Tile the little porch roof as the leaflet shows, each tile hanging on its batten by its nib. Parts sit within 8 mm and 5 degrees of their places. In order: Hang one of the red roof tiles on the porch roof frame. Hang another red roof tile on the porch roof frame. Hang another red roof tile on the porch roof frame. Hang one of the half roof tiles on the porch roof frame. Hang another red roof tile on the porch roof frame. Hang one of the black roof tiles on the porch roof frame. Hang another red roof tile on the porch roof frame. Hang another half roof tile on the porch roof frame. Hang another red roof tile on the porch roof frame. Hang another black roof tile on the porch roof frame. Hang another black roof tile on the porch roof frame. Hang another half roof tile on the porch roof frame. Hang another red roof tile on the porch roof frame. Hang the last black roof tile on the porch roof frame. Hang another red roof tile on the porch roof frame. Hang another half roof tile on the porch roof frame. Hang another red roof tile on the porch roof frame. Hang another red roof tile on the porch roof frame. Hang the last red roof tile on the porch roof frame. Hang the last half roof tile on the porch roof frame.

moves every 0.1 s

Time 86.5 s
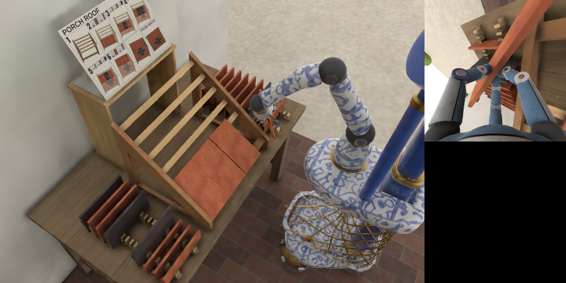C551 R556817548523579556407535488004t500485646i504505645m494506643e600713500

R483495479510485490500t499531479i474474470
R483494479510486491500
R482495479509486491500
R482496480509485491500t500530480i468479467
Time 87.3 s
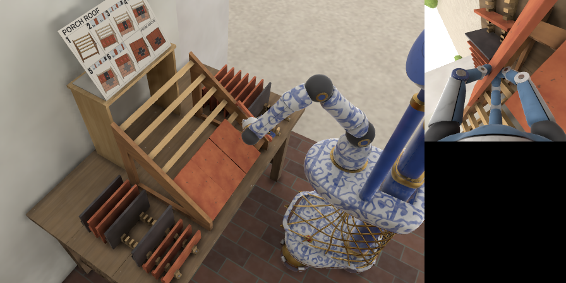C551 R541817533512557581429562467004t500485646i503506645m494506643e588722487

R493515498502497498500
R498509500
hold
hold
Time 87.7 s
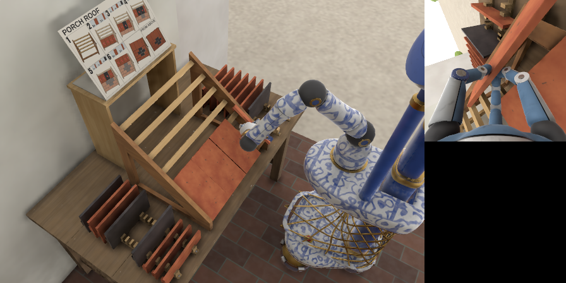C551 R539822532511555583431564466004t500485646i503506645m494506643e584725486

hold
hold
R495508502501499499500
R491516503502498499500
R491517503
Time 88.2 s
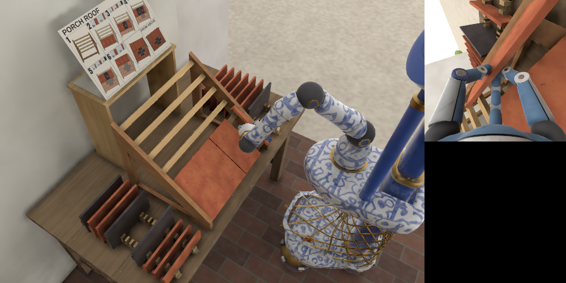C551 R537825533510554584432565466004t500485646i503506645m494506643e582728486

R494511503i469478467
R495508503501500499500
R495508501502501499500
R495509501502501499500
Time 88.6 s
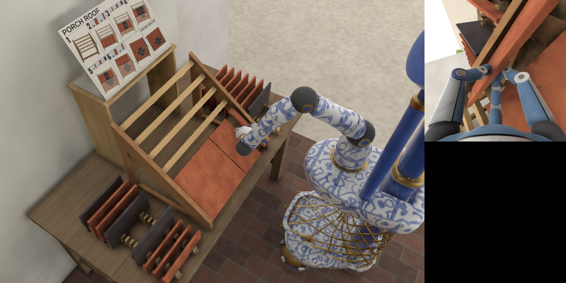C551 R535829534511552584433566468004t500485646i503506645m494506643e578733485

R496510502502501499500t500529481
R500509501
R503506500t500528482
R503505500
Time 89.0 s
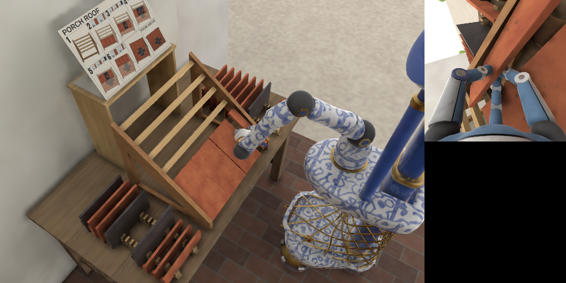C551 R535832534513550586433568470005t500486645i503507646m494507644e575736484

hold
hold
R501501500i469478467
R500500499500500500500t500520488i478483478m520485483
R500499500t500505497i497494493m503495496
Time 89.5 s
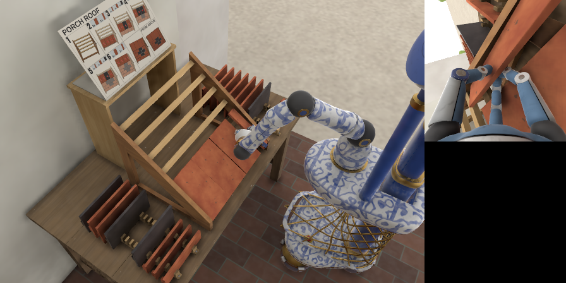C551 R535832533513550586433568470005t500486645i503507646m494507644e575736484

Rt500494501i512503500m490502502
R500500500t500493502i513504501m488503503
R500500500t500493502i514504502m488503503
Ri511503502m490503503
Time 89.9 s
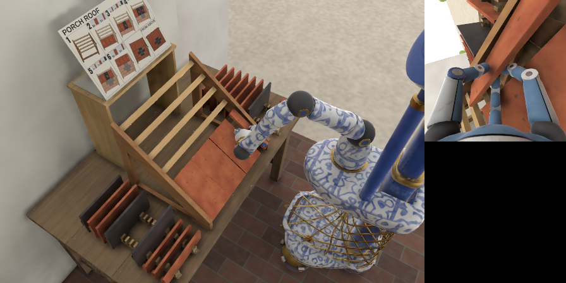C551 R535832533513550586433568471021t500479646i515509646m485509645e575736484

R500500498t500499500i509502501m492503502
R501500493t500501500i506502501m494503502
R503500485
R505501477m498502501
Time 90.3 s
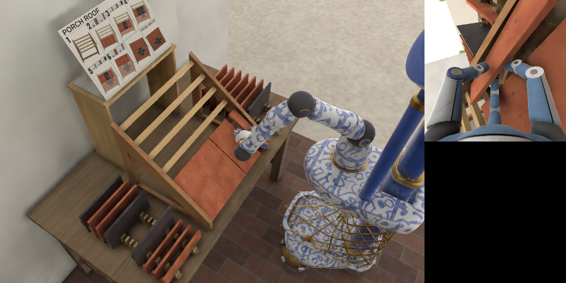C551 R535832531512550586433568470031t500478647i522511647m478511647e576736483

R506501473i499500500m501500500
R504500481i498499500m503499499
Ri496498500m504498499
Ri496498500
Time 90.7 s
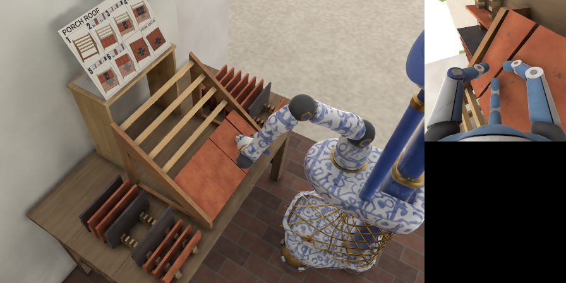C551 R537832523513550586433568470030t500479647i521512647m480511647e576736479

hold
R500498499t500497500i501501499m498501499
R502490494t500493500i505504500m495503500
R505480490499501501500e511485503
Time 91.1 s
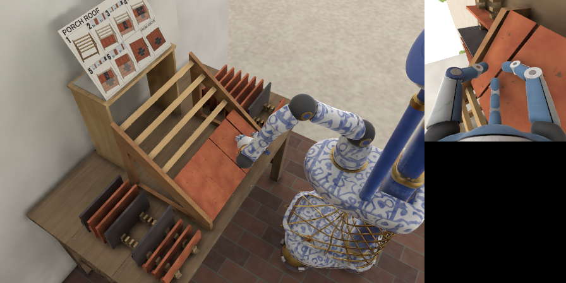C551 R537832522513550586433568470029t500477647i520511647m480511646e577735479

R509471498496506504500
R510467512494510507500
R508473526492513508500m499501500
R505482533491514509500
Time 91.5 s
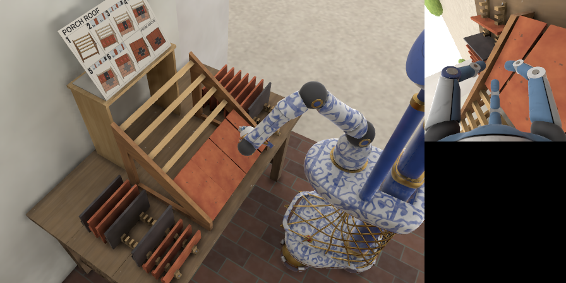C551 R541820523517557581426561473039t500472647i524514647m476513647e585724485

R503487537491514509500
R503487538491514510500
R504487539491514510500
R504488539492514509500
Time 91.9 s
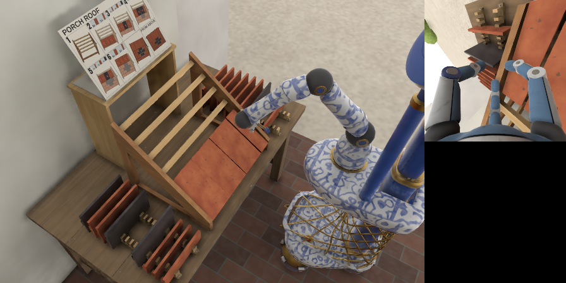C551 R542814539524570568413547482040t500472647i524514647m476514647e591719496

R503488538492513509500
R503489538491513510500
R504492538491514510500
R504496538491514509500
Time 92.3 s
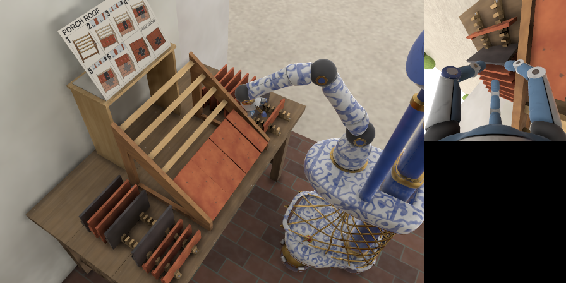C551 R544810557525582551405531497040t500472647i524514647m476514647e595717506

R504500538491513509500
R504502539491513510500
R504503538492514510500
R504505538492514510500
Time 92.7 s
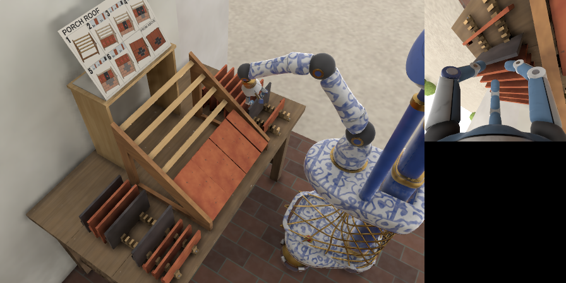C551 R545810570523590537403520511040t500472647i524514647m476514647e596720517

R504505538491513510500
R505505538491513510500
R505505538491513510500
R504506538491514510500
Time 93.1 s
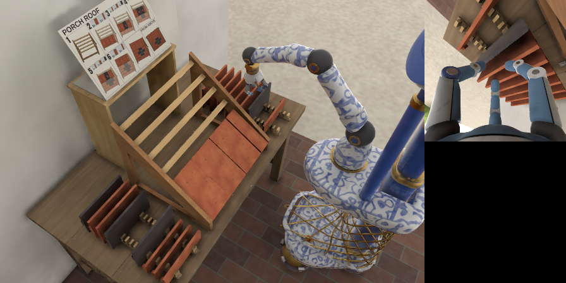C551 R546813588515597518405509531040t500472647i524514647m476514647e598725530

R504507538492514510500
R504508537492513510500
R504513532493511509500
R503519526494509507500
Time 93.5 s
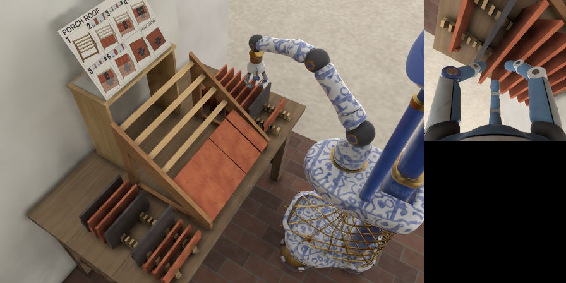C551 R548817603504600504412501548040t500472647i524514647m476514647e600735543

R502519517496506504500
R501516509498503502500
R501509503500501501500
hold
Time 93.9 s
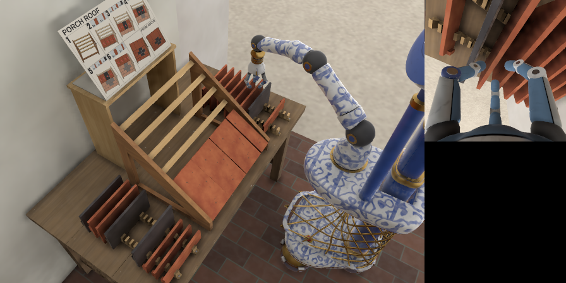C551 R548823608500600500415500553040t500472647i524514647m476514647e600741549

hold
hold
R499512501t500503500i497498500m503498500
R499523502t500505500i495497500m505497500
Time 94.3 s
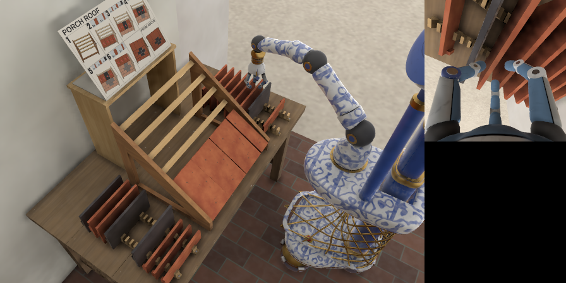C551 R548825608500600500415500553039t500473647i524514647m476514647e600742549

R499525501t500505500i495497500
R500518500t500505500i495497500m505497500
R500510500t500505500i495497500m505497500
R500504500t500505500i495497500m505497500
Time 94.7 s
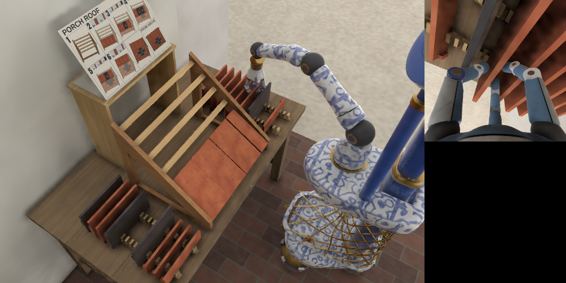C551 R548833608500600500415500553025t500479647i518510647m482510647e599745550

Rt500505500i494497499m505497499
Rt500505500i494496499m505497499
Rt500499500i495497500m505497500
Rt500499500i495497500m500501500
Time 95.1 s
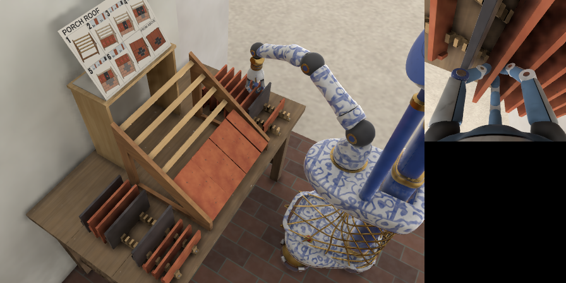C551 R548834608500600500415500553015t500483647i512507647m487507647e599745550

Ri495496500m499501500
Ri494496499
Ri494496499m499500500
Rt500513494i485491490m514491492
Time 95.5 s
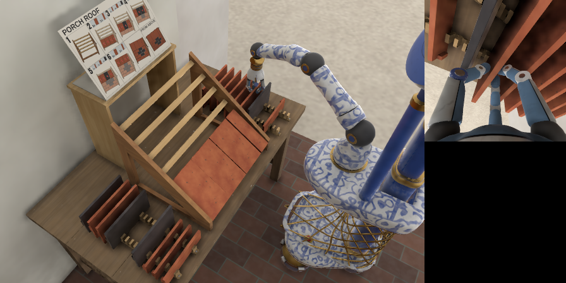C551 R548833608500600500415500553013t500481647i507506648m486508647e599745550

Rt500524487i474483477m527484480
Rt500531479i468479464m533481469
Rt500530480i470479467m530482472
Ri470479468
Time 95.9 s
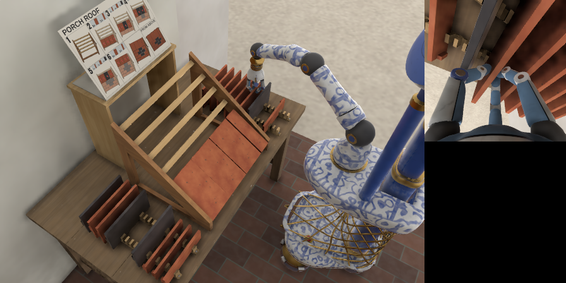C551 R548834608500600500415500553004t500484646i503505645m493505643e599745550

hold
hold
hold
R500498500
hold
R500497500
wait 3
R500490499507500496500
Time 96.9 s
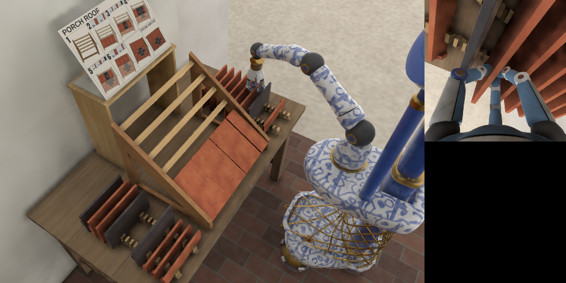C551 R548834608500600501415500553004t500484646i503505645m493505643e599745550

R500482498513500492500
R498480496516500490500
R498484497516500489500
R498485498517500489500
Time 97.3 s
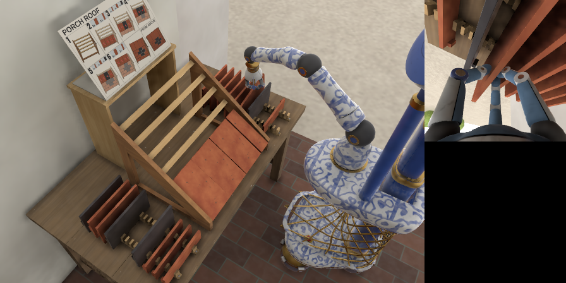C551 R548827608514596523415500553004t500484646i503505645m493505643e593739540

R499481497516500490500m529482473
R499469497513500492500
R498459498510500494500
R497451497508498495500
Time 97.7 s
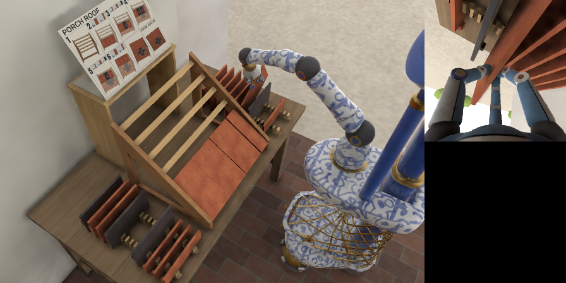C551 R547816608523589539415499552004t500484646i503505645m493505643e589734530

R495445494507496495500i469479467
R491442489505491497500
R487444485503487498500
R485450482501483499500
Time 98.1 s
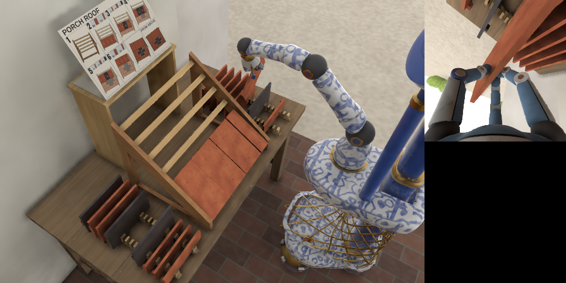C551 R544793604521585548409499542004t500484646i503505645m493505643e592726523

R483457480500481500500
R485464478500480500500
R486469478500480500500
R488475476500480500500
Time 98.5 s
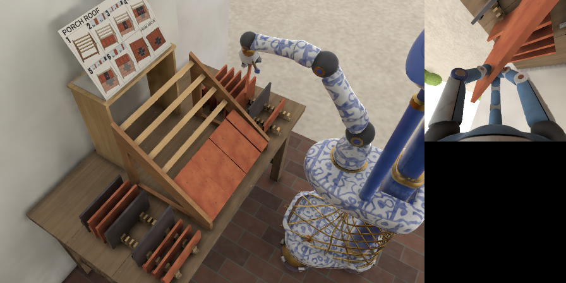C551 R536777594505585553401499510004t500484646i503505645m493505643e599718516

R489478476500481500500
R492480475500481500500
R493481474500480500500
R495483473500480500500
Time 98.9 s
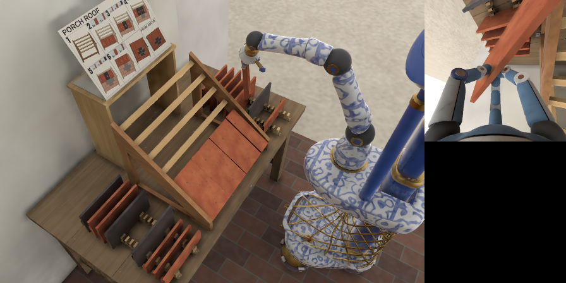C551 R532770585492584553401499485004t500484646i503505645m493505643e608711511

R496485472500480500500
R498490472499480500500
R500496471499480500500
R501500470500480500500
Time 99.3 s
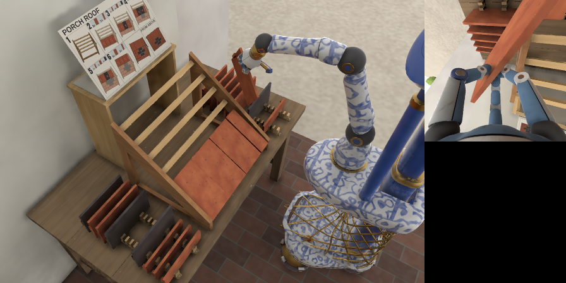C551 R531767571475584547412500453004t500484646i503505645m493505643e617706506

R502503469500481500500
R504504468500481500500
R506505468500480499500
R508508467500480499500
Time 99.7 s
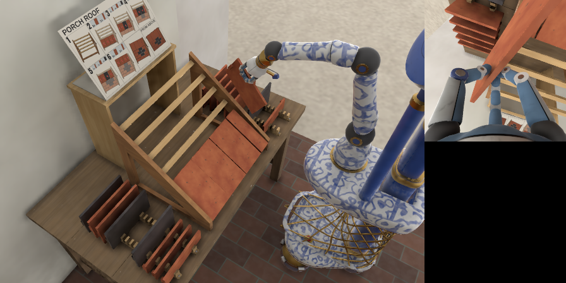C551 R532770558463584539429501430004t500484646i503505645m493505643e627702501

R508513467499481500500
R506521473499484500500
R503527480499487500500
R500525489500492500500
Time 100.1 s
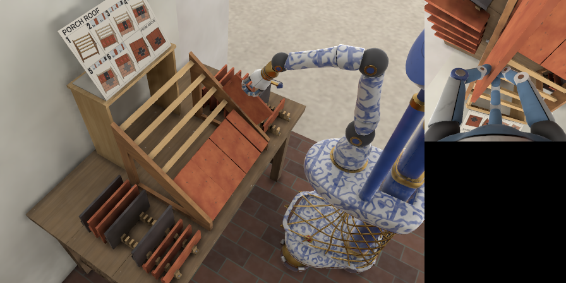C551 R534779548456585530444500417004t500484646i503505645m493505643e632701498

R499517495500496500500
R500508498
hold
hold
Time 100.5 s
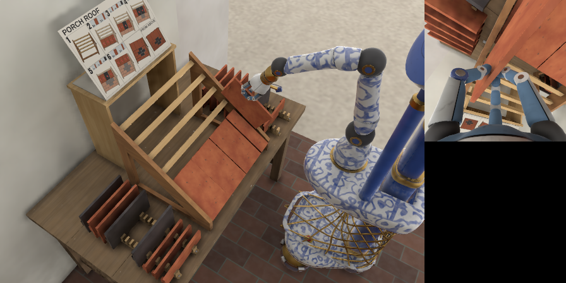C551 R533784546455584528447500415004t500484646i503505645m493505643e631701498

hold
hold
hold
R501498500
R501499500
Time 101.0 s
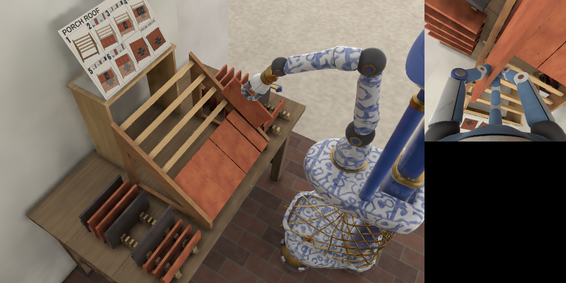C551 R533784546455585528447500415004t500484646i503505645m493505643e631701498

hold
R501498500
hold
R500499500
R497507502502498499500
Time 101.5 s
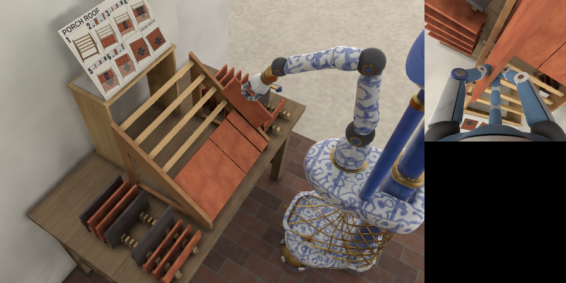C551 R533785547455585528447500415004t500484646i503505645m493505643e631701499

R494515505503496499500
R494515505
R495510502501499499500
R493504493506503496500
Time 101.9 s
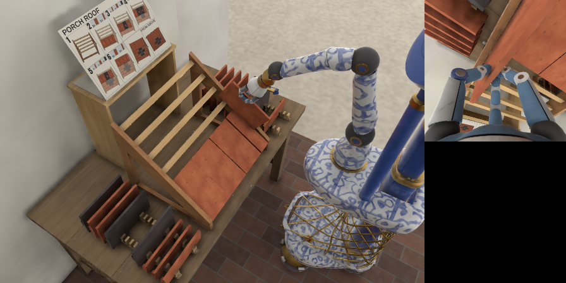C551 R531790548455584529450503413004t500484646i503505645m493505643e626702501

R490502486511508493500
R487500482514510492500
R486501483514510492500
R485503484514510492500
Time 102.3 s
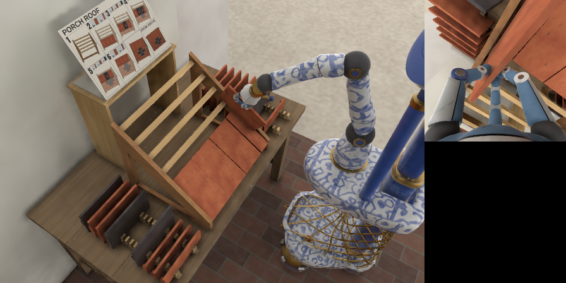C551 R526792542469582547442523422004t500484646i503505645m493505643e617705498

R485505485515510492500
R483507485515510491500
R480510485514510491500
R479514485514510492500
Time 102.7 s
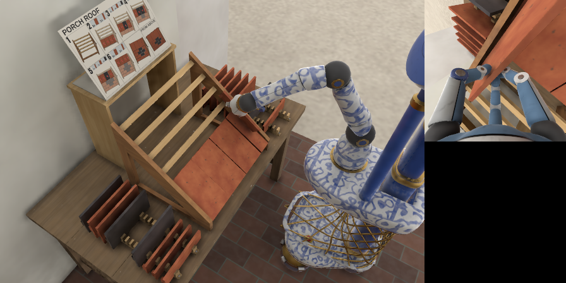C551 R520795536487574566435544438004t500485646i502505645m493505643e600712493

R478517486514510492500
R478520489514510491500t500529482
R478522492514510491500
R479524495514509492500t500528482
